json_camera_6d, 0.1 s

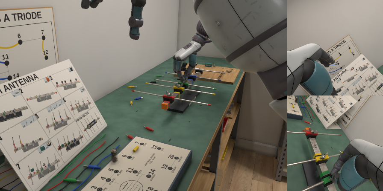R 188 -84 1207, 0 93 37, -96 9 -25, 0, tips 21 57 148, 27 66 152, 9 54 86. L -70 -180 581, -34 75 57, 72 59 -35, 119, tips 21 14 152, 30 -130 154, 6 -130 154. Base. Camera 498, 0 -93 -37
{"right": {"position": [0.188, -0.084, 1.207], "rotation": [0.266, 0.354, -0.897, -0.964, 0.094, -0.249], "gripper": 0.000, "thumb": [0.021, 0.057, 0.148], "index": [0.027, 0.066, 0.152], "middle": [0.009, 0.054, 0.086]}, "left": {"position": [-0.070, -0.180, 0.581], "rotation": [0.600, -0.290, 0.745, 0.724, 0.593, -0.352], "gripper": 0.119, "thumb": [0.021, 0.014, 0.152], "index": [0.030, -0.130, 0.154], "middle": [0.006, -0.130, 0.154]}, "base": [0.000, 0.000, 0.000]}

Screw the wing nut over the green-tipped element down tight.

{"right": {"position": [0.189, -0.082, 1.209], "rotation": [0.143, 0.366, -0.919, -0.990, 0.049, -0.134], "gripper": 0.000, "thumb": [0.022, 0.054, 0.149], "index": [0.025, 0.064, 0.151], "middle": [0.009, 0.054, 0.082]}, "left": {"position": [-0.071, -0.180, 0.581], "rotation": [0.600, -0.290, 0.745, 0.724, 0.593, -0.352], "gripper": 0.119, "thumb": [0.021, 0.013, 0.152], "index": [0.030, -0.130, 0.154], "middle": [0.006, -0.130, 0.154]}, "base": [0.000, 0.000, 0.000]}
